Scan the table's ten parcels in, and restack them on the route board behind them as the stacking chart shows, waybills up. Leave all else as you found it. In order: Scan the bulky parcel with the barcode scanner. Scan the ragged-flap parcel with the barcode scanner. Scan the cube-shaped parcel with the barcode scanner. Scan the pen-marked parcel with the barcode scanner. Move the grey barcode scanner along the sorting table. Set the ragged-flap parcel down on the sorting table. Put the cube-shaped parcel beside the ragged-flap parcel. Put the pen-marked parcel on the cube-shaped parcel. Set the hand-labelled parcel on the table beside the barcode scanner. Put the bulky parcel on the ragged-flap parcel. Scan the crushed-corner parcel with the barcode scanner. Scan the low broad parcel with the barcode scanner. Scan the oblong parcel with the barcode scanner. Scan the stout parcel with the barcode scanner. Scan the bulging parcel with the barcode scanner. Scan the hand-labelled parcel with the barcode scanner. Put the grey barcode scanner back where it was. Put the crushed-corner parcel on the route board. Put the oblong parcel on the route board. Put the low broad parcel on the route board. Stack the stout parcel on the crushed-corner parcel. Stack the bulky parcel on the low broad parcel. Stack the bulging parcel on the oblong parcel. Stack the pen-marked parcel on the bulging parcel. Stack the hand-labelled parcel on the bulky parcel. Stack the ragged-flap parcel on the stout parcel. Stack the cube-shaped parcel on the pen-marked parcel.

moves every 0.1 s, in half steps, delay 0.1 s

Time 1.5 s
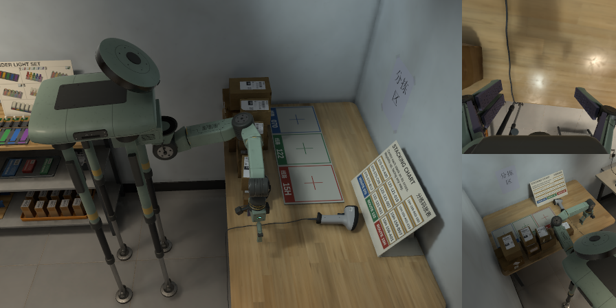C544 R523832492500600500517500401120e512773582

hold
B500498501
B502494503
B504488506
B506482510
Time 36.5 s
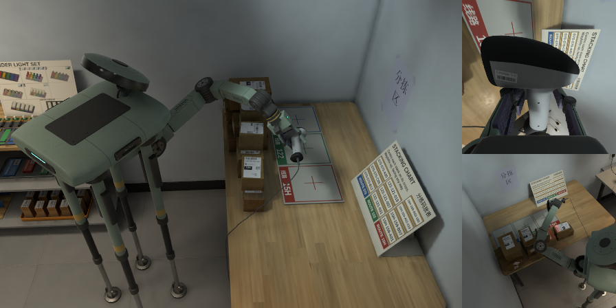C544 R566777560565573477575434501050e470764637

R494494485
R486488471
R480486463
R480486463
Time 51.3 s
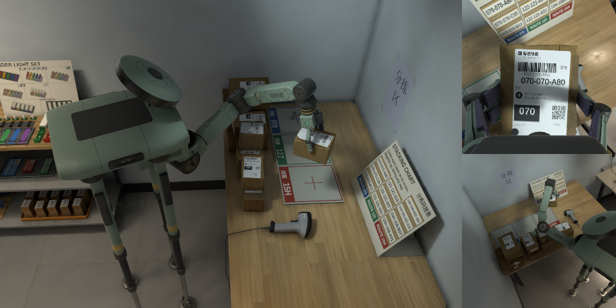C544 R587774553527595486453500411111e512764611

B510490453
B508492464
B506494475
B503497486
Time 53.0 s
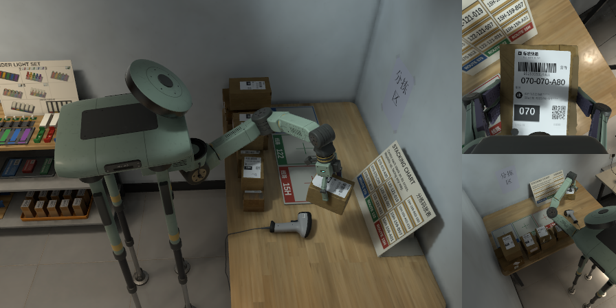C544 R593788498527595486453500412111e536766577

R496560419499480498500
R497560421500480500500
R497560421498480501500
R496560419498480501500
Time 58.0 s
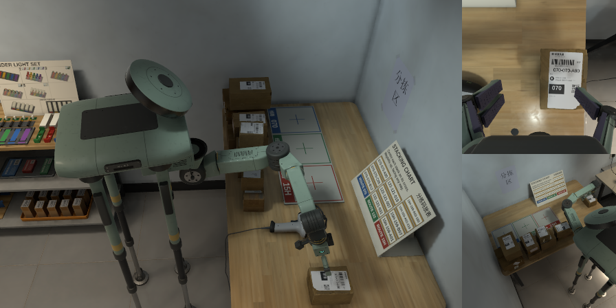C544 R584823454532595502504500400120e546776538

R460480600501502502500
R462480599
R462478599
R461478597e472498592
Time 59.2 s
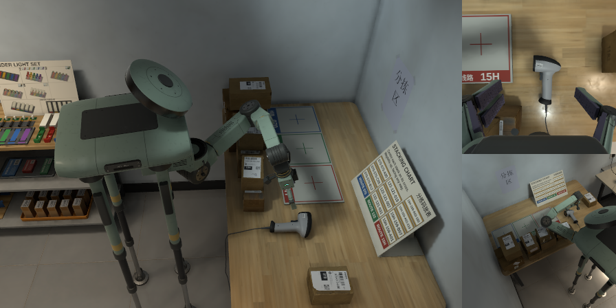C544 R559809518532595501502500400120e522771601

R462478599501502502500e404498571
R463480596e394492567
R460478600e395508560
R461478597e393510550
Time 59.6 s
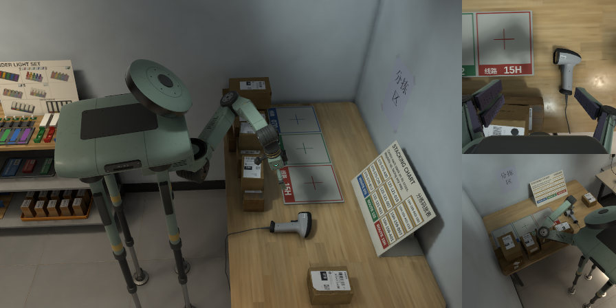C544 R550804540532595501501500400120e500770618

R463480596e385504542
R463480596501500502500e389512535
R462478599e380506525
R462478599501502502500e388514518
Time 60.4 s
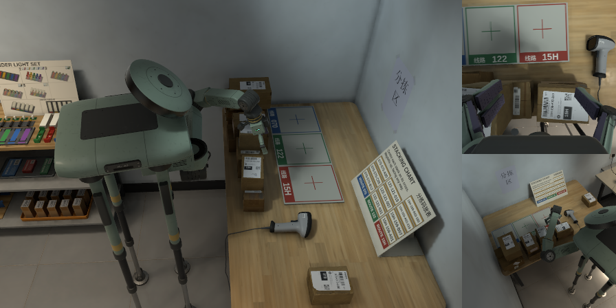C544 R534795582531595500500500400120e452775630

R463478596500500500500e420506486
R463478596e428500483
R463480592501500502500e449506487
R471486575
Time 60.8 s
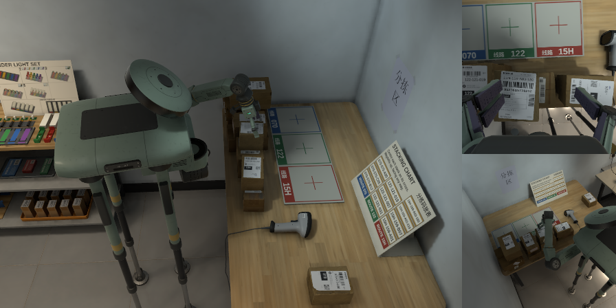C544 R526790603532595499499500400120e435779628

R480488554
R488492529
hold
hold
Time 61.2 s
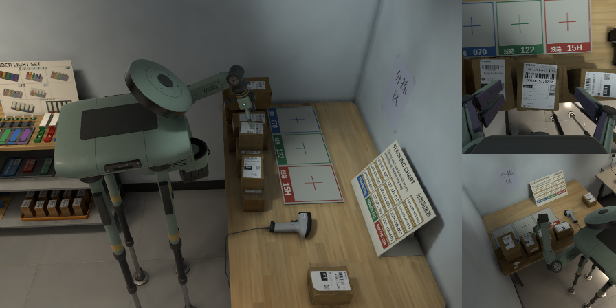C544 R522788613531595499499500400120e430781627

hold
hold
R503528501
R503554501
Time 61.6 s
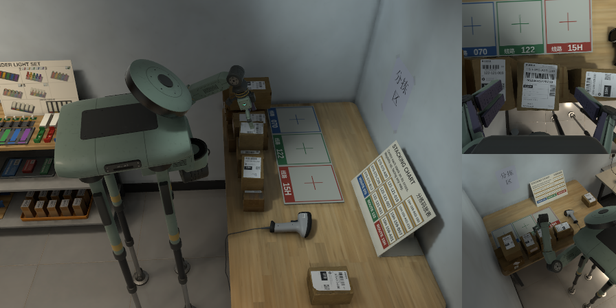C544 R522788613531595500500500400120e430781627

R503558501
R502550499
R500544500
R500538500
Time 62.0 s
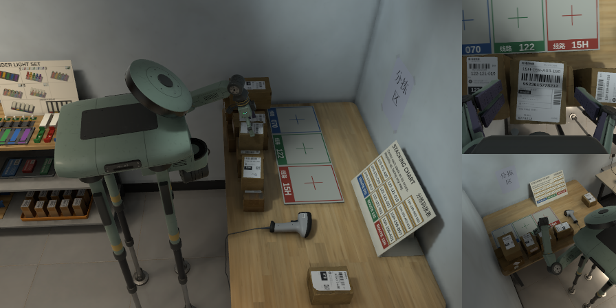C544 R523801613531595500500500400120e428790628

R500534500
R500530500
R500520500
hold
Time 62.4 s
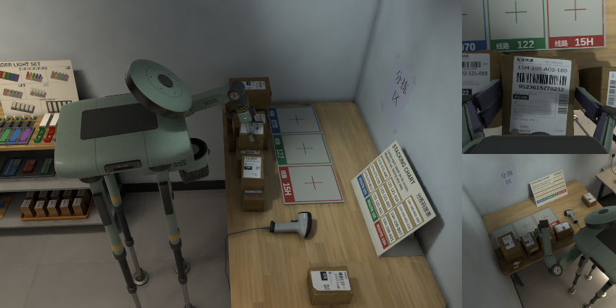C544 R523808613531595500500500400120e427794627

hold
R500500500500500500477
hold
hold
hold
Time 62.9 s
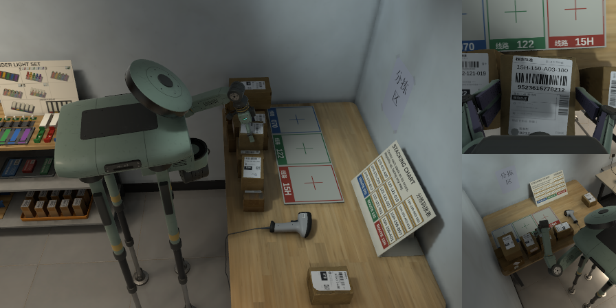C544 R523808613531595500499500400114e427795627

hold
hold
R500500500
R500500500500500500494
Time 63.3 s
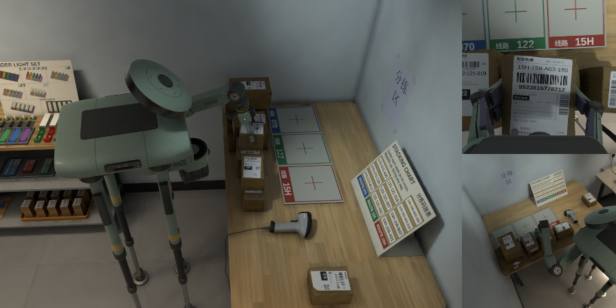C544 R523808613531595500499500400102e427795627

hold
hold
hold
hold
R500484500
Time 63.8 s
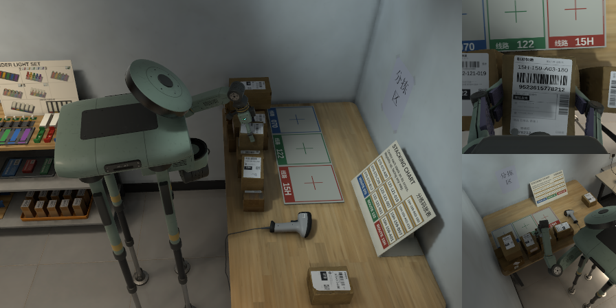C544 R523808613531595500499500400101e427795627

R502464499
R504440489e514452503
R510426478e525436502
R522424454e537432504
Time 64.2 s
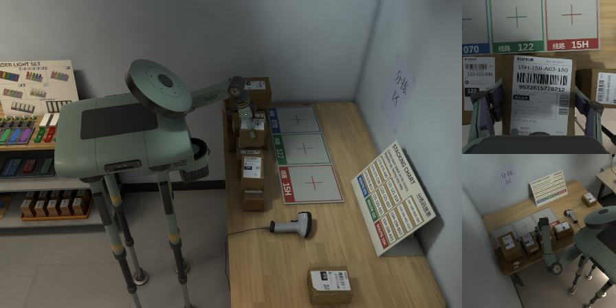C544 R523798611531595500500500400101e429789628

R534430433e551426502
R540432422
R540436420
R543444417
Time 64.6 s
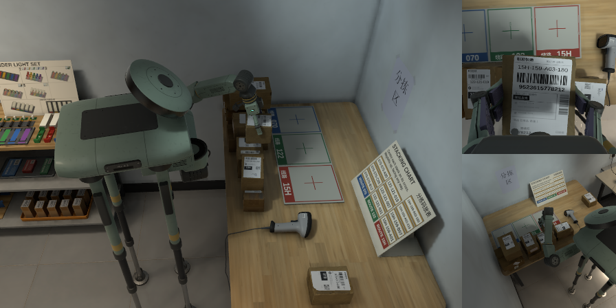C544 R531783597531595500500500400101e439773628

R545454413499498498500
R548468408e565434479
R548482403e570442476
R551492400e592466482
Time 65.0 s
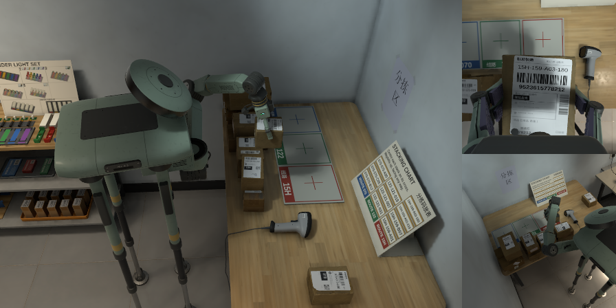C544 R542774574531595501501501400101e458755623

R550496403e598474480
R550500403e601478472
R549500401499498498500e608484467
R551500400e616494461
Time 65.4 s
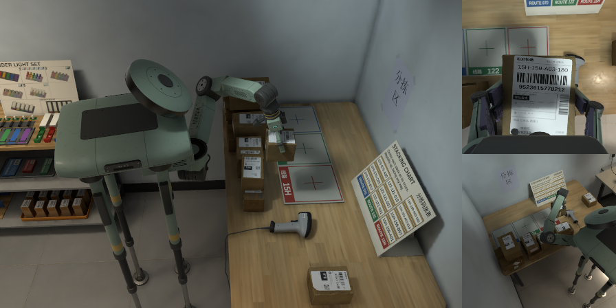C544 R552774553531595501502501400101e480750617

R552498402e619502453
R550500403e609502445
R550500403e601502437
R549500401e596500429
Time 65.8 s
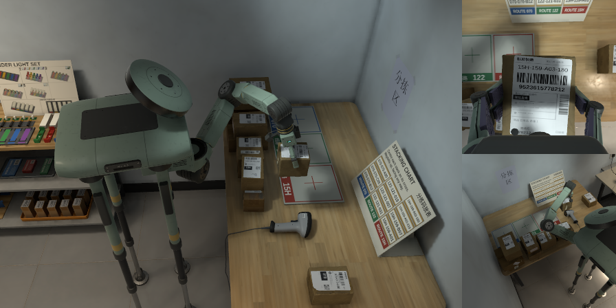C544 R562774534531595501502500400101e499749608

R549500401499498498500e583496423
R548506403e581508420
R549518405e574514423
R544542416
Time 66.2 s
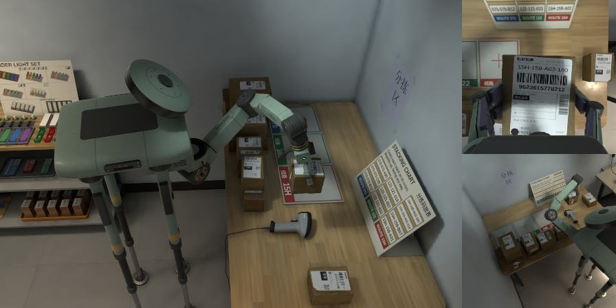C544 R572775512531595501503500400101e519749591

R538562427
R532582438
R527594451498498501500
R523600457
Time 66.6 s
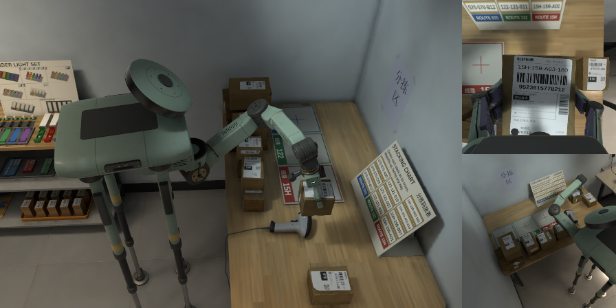C544 R580790497531595501503500400101e529753578

R522600456
R522600456
R525600457
R524598459
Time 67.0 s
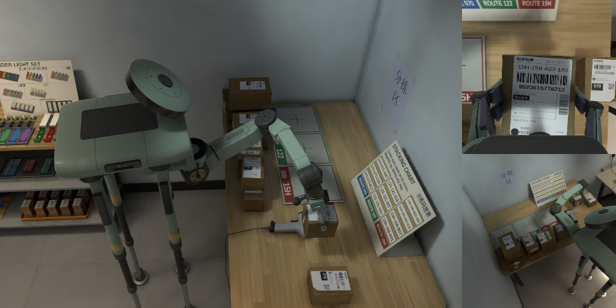C544 R586814485531595501504500400101e538764570

R522592460
R516574467499498498500
R512554477
R506530489
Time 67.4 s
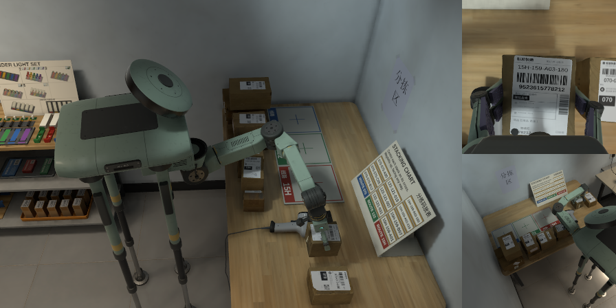C544 R589829478531595502505500400101e542770564

hold
hold
R501498502
R501502502
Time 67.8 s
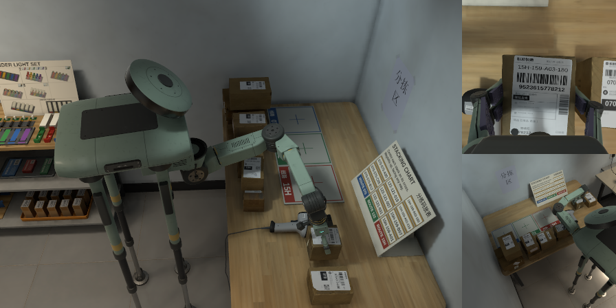C544 R590832477531595501505500400101e543772563

R501518502
R500532500
R500534500499502498500
R498524501
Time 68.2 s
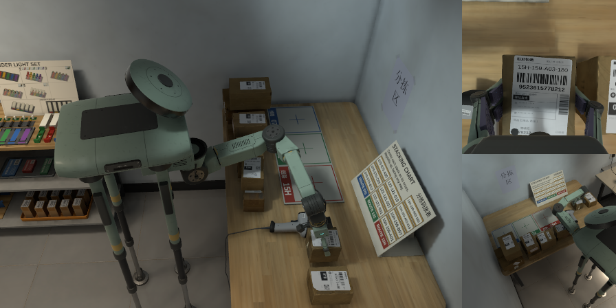C544 R590836478531595501505500400101e543774563

R498516501
R500514500
R500508500
hold
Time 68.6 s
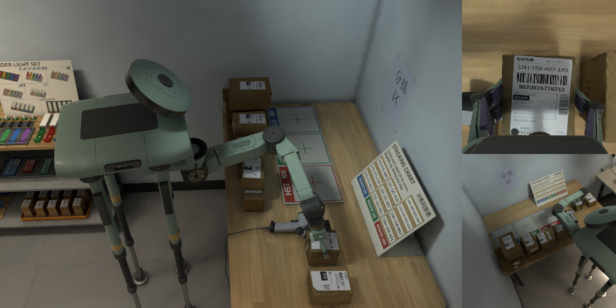C544 R590840478532595501504499400101e544776563

R500500500
hold
R500500500500500500514
hold
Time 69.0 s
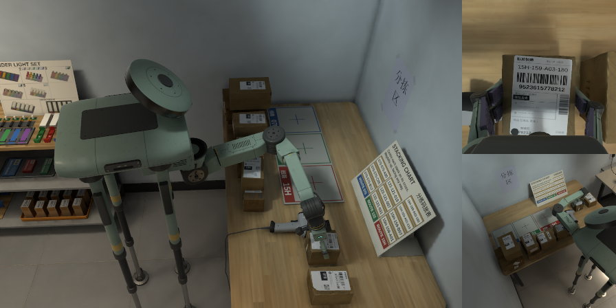C544 R590840478532595501504500400101e544776563

R500500500
hold
hold
hold
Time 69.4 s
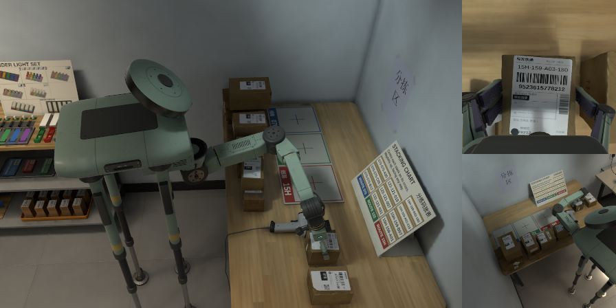C544 R590840478532595501504499400115e544776563

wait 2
R500476500
R500452500e496484500
R497432503500498500500
R492428512500494500504
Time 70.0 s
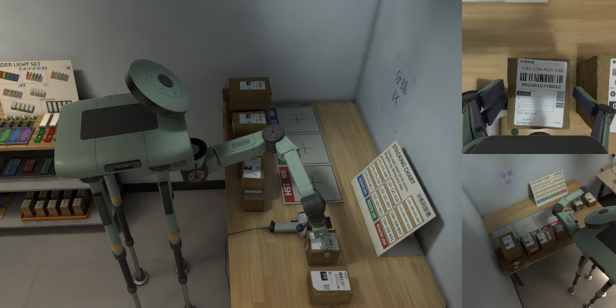C544 R590831478532595501505499400115e543773563

R472442536500482500500
R452460562500470500500
R444472572500464500500
R441478575501462502500
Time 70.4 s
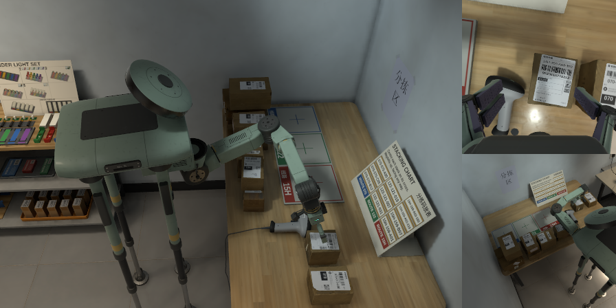C544 R583822487532595505520499402119e539767569

R441482575501462502500
R439482576501462502500
R439480576501462502500
R439480576502460504500
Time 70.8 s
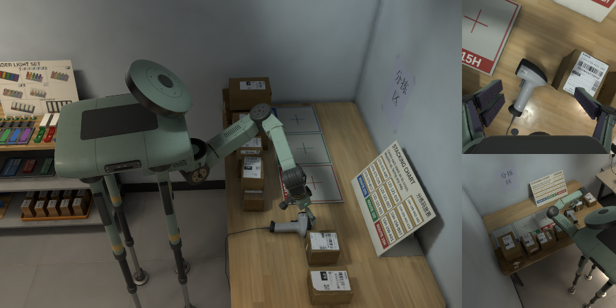C544 R570817503529595514546498411119e532761581

R439482576502460504500
R439482576501462502500e455486552
R440480573501462502500
R439480576501462502500
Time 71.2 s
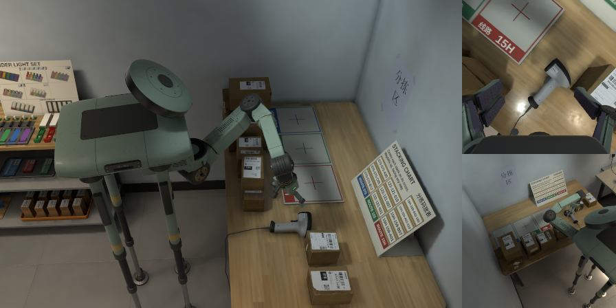C544 R555812522523595522572499431119e519756596

R440482573501462502500
R439482576499462503500
R439480576500460504500
R438480574502462504500
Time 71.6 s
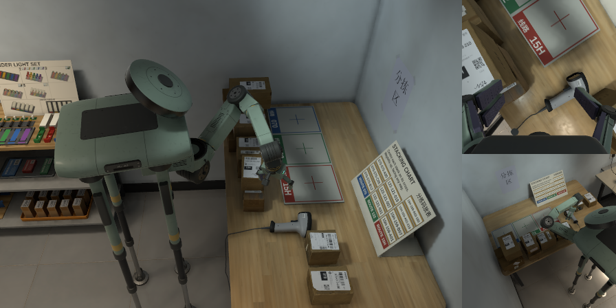C544 R544809536517595526587498451119e508754605

R438480574501462502500
R439480576501460502500
R441482575501462502500
R443482570501464502500
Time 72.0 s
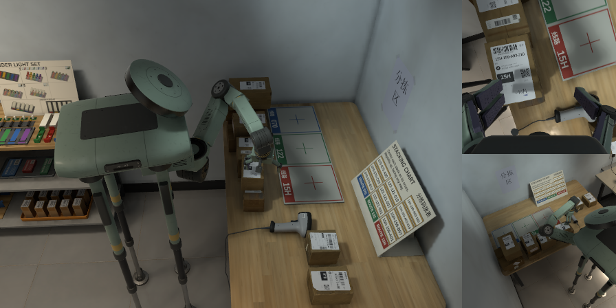C544 R531804552508595530597499477119e491753615

R455486556501470502500
R466490543501478502500
R483494522501488502500
R494498507
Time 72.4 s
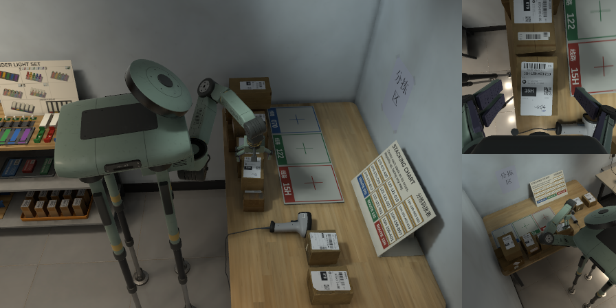C544 R522801563502595531600499496119e476755621

hold
hold
R500526500
R500552500
R500560500
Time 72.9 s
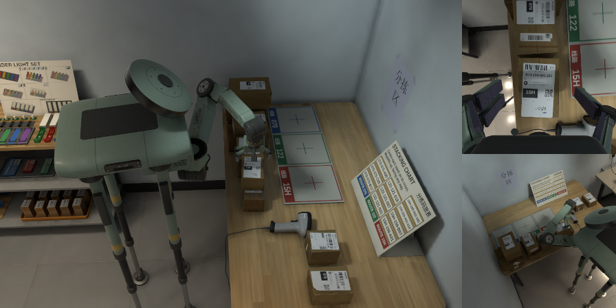C544 R522803564501595531600500497119e475755622

R500550500
R500544500
R500538500
R500536500
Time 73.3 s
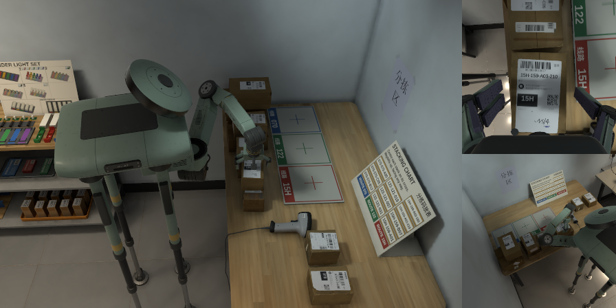C544 R522816564501595531600500497119e477760623

R500532500
R499520498
hold
hold
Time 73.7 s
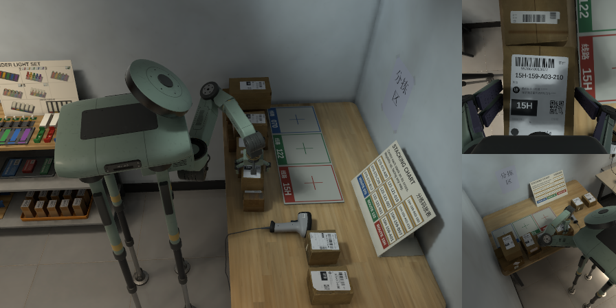C544 R522821564501595531600500497119e478761624

R501498502500500500476
hold
R500500500
hold
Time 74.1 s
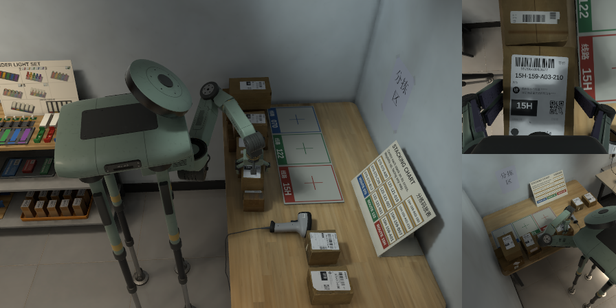C544 R522821564501595531600500497112e477761624

hold
hold
hold
R500500500500500500495
